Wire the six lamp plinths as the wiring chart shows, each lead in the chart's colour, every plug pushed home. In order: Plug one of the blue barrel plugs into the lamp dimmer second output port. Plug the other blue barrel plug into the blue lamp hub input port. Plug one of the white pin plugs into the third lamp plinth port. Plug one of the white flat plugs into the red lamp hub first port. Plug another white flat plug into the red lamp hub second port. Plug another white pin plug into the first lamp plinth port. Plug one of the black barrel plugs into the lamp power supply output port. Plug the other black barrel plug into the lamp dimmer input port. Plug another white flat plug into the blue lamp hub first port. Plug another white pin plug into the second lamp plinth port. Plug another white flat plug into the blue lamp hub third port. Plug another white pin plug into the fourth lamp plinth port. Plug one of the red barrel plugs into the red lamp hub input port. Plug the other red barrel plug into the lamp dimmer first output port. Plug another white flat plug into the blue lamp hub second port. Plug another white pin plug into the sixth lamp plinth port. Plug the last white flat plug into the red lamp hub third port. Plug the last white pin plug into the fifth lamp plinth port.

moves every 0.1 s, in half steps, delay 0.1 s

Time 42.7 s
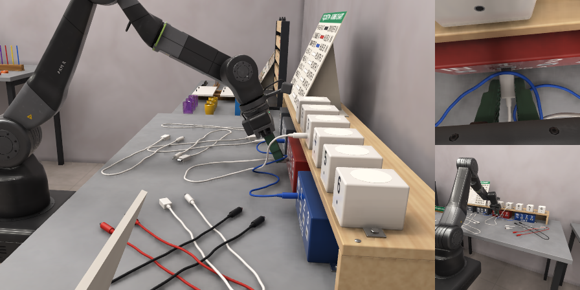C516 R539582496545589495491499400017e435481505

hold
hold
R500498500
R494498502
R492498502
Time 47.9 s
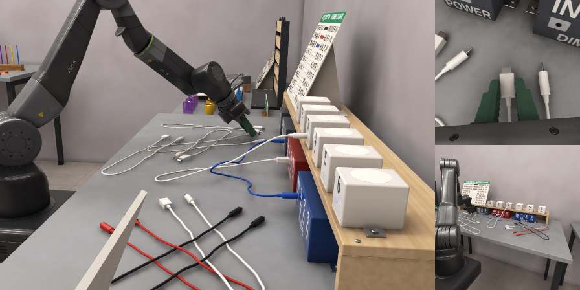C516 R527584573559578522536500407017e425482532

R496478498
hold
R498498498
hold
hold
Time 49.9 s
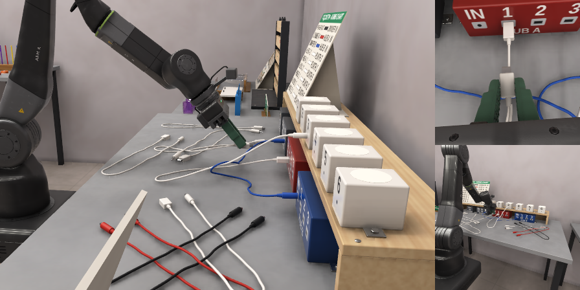C516 R517574493563578497495500400017e412470501

R576534456
R567530477
R547520490
R520508495
R504500498
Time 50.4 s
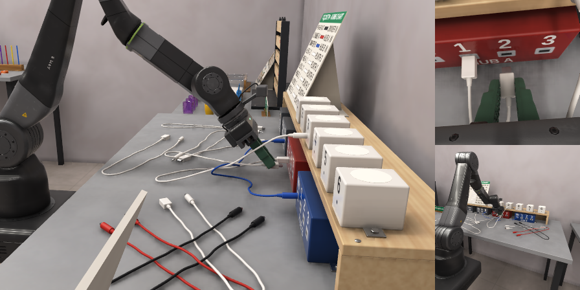C516 R533582484563578496492501400017e427477500

hold
hold
hold
hold
R498498502
hold
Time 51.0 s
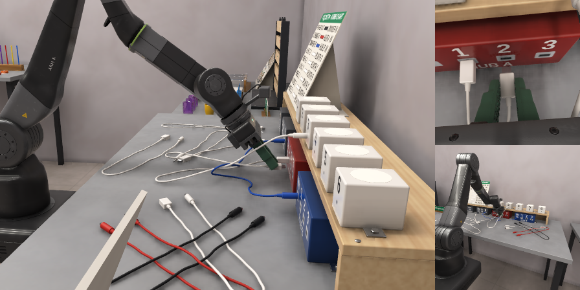C516 R534582484563578496492501400017e427477500

hold
hold
R508498500
R518498499
R520498497
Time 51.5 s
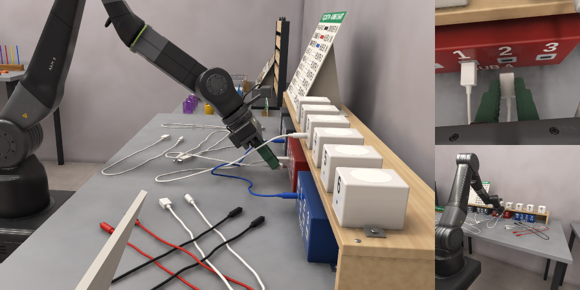C516 R536582484563578495492500400017e429477500

R518498497500502498500
R518498499
R522498499
hold
hold
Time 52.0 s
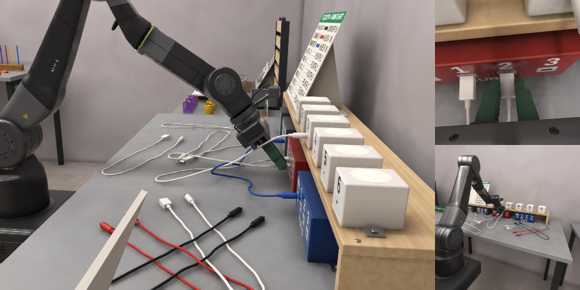C516 R539582484562578495491500400017e431479500

R502498502
R494498502
hold
hold
R494496502
hold
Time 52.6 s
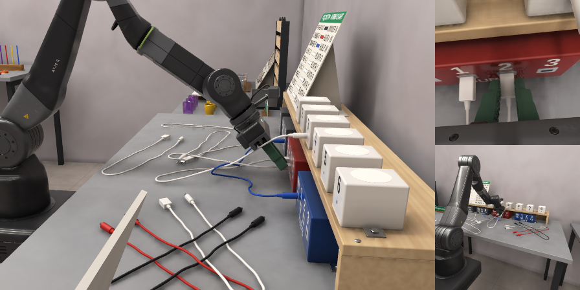C516 R539582484563577495491500400017e431479500

hold
R498498502
R500498502500500500511
hold
hold
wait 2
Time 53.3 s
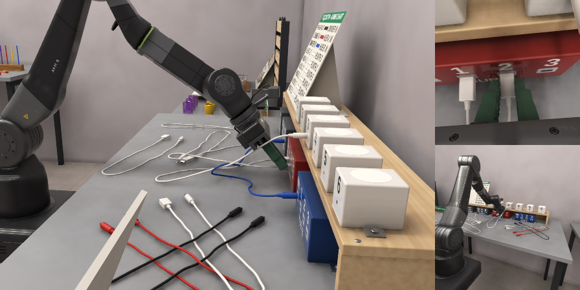C516 R539582484563577495491500400026e431479500

hold
R496496500
R484480501
R470464508500498500500
R458456534500492502500
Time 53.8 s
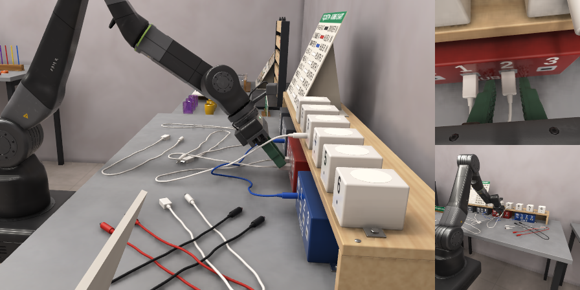C516 R536578485563577495492500400028e427476500

R457456562500488506497
R457462590500484508500
R460470608499478510500
R466476616499476510500
R474482621499476510500
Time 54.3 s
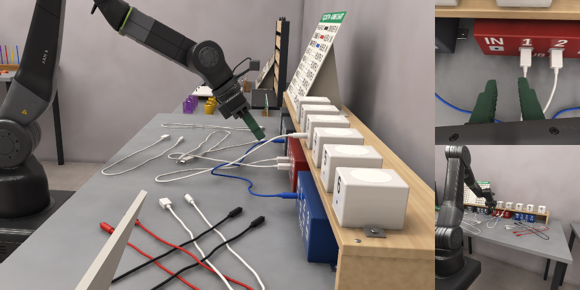C516 R525568510558582505509500400025e414471506

R484490621499474510500
R492500624499474510500
R504510622497474510497
R514516619497474510500
R518522613497476510500
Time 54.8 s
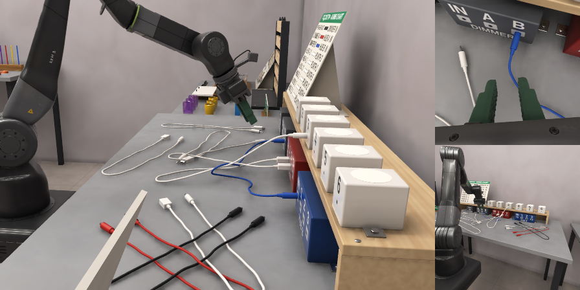C516 R525569544547587515532499405022e418474517

R517524601498480508500
R512526569500486506500
R506524536502492502500
R501514514500496500500
R498504502500498500500
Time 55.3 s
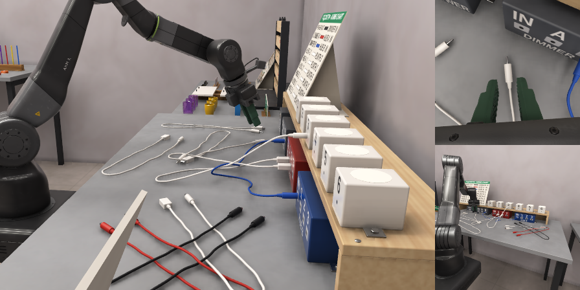C516 R528576561541589519543499410022e426480525

hold
hold
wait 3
R498496496
hold
hold
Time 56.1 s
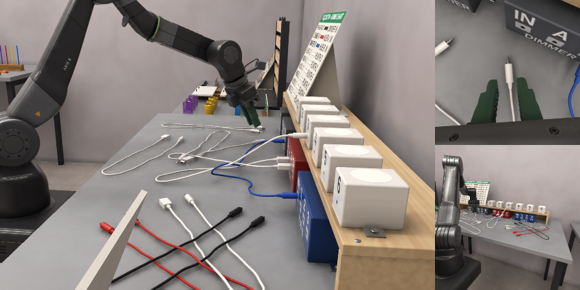C516 R528576560541589519544500410022e426480525

hold
R506516502
R514536505
R518546505
R514546505
R508538502
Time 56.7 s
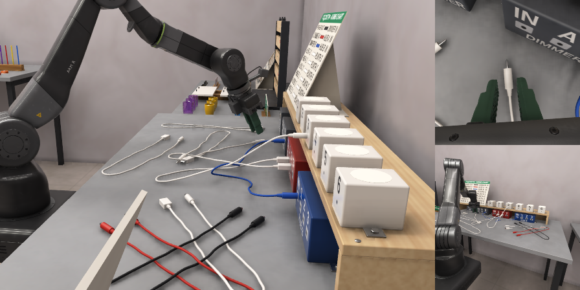C516 R531584561541589519544500410022e432484528

R502528500
R500514498
hold
hold
R498496500500500500486
hold
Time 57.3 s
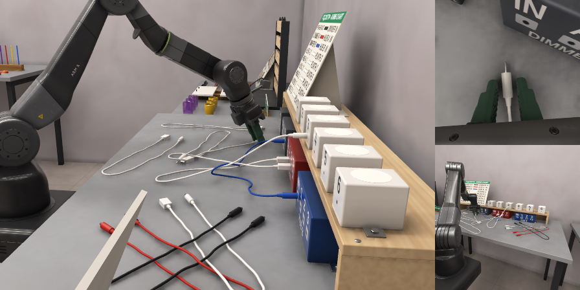C516 R532590562541589519544500410022e434486529

R498498498
hold
R498494498
R496480498
R494464498500500500497
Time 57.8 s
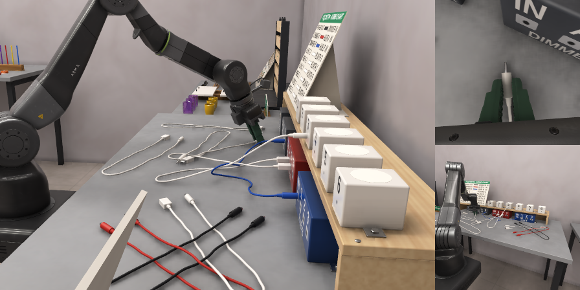C516 R532589562541589519544500410010e433485529

R494458498
R494464498
R494478498
hold
hold
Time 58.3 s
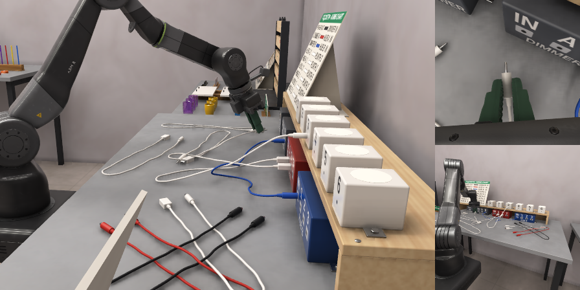C516 R531581561541589519544500410010e430483527

R501488482500506498500
R504474464500516498500
R509458442502526500500
R512448425502534500500
R515440411500540500500
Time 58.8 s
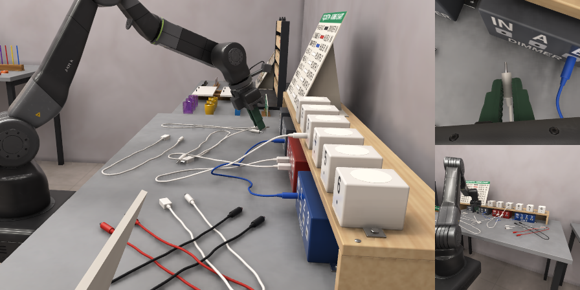C516 R533574552543589514530500404010e427480522

R515436405498544500500
R521440411498542500500
R526450423500534498500
R531472450500522498500
R529488475500510500500
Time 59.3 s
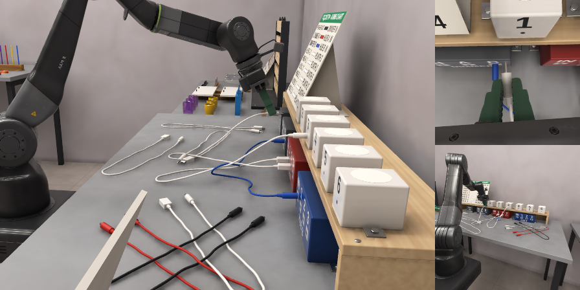C516 R539559529546589498494500400010e427478516

R518498491
hold
hold
hold
hold
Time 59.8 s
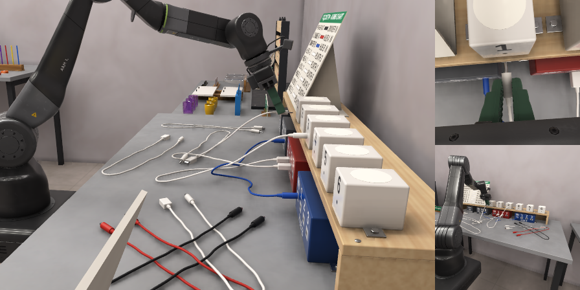C516 R542559527545589496491500400010e429479516

hold
R506498498
R514498499
R516500497
R516498497
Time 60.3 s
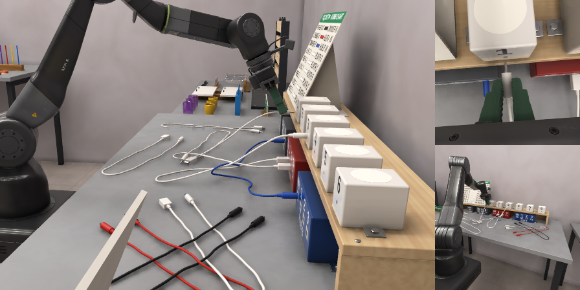C516 R545559527545589496492500400010e431481516

R516498499
R518498499500502498500
R520498497
R520496497500500498500
hold
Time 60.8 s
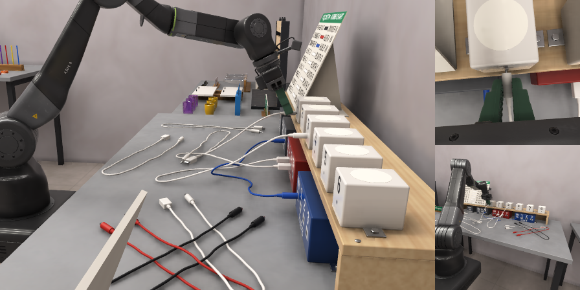C516 R549559527544590496491500400011e435483517

hold
R500498500
R492498500
hold
R492498500
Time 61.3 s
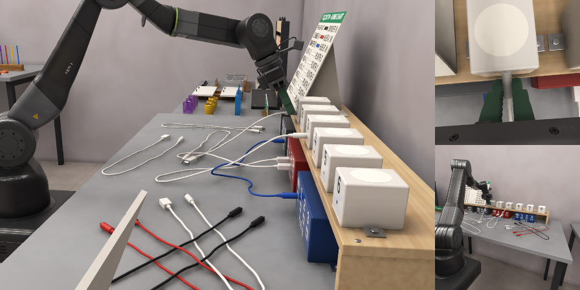C516 R549559527546589496491500400011e434482517

hold
hold
R496498500
R500498500500500502512
hold
hold
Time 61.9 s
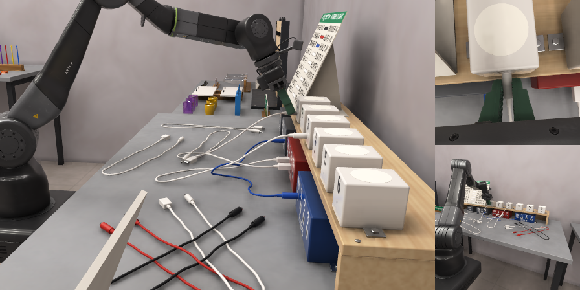C516 R549559527545589496491500400014e434483517

hold
R496494498
R488478499
R476460495500498500500
R469454474500492500500
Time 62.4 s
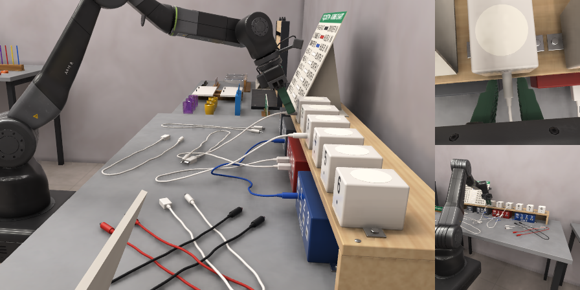C516 R548556527545589496491500400023e431481516

R469460448500486500500
R470472420500478500500
R469482398500472500500
R468486388500470500500
R468490388500468500500
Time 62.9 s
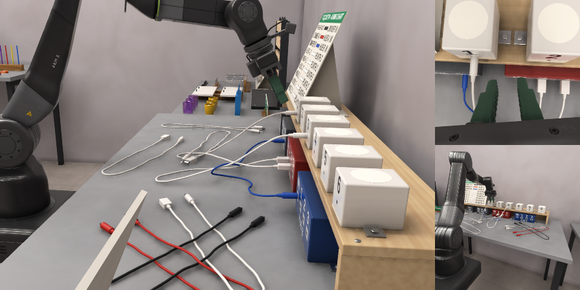C516 R539548507546589505511500401023e422474504

R468496388500468500500
R468502386500468500500
R470512388500468500500
R470518390498468502500
R468526392498470502500
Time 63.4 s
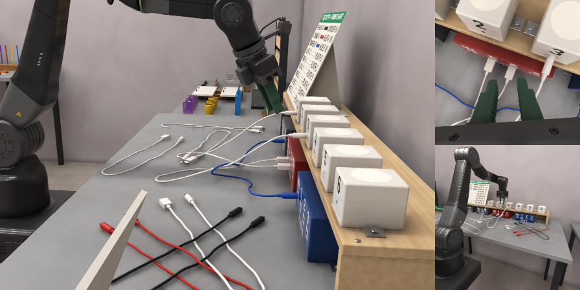C516 R531550476542589519540500409023e420473490

R468534392500470500500
R469542394500470500500
R469548398498470500500
R469550400498472500500
R469550400500472500500
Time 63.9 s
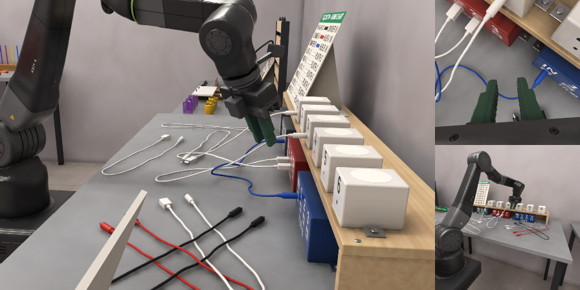C516 R522561446535589530565500424023e427479474

R473550406500474500500
R476548417498476500500
R481540443498484500500
R489532471500492500500
R494518492
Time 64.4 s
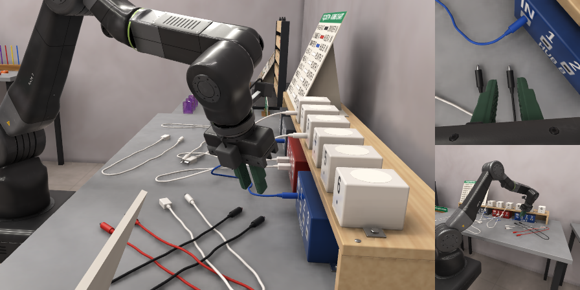C516 R516574425528589536579500439023e434488461

hold
R498498502498500500500
hold
R500500502
R504516508
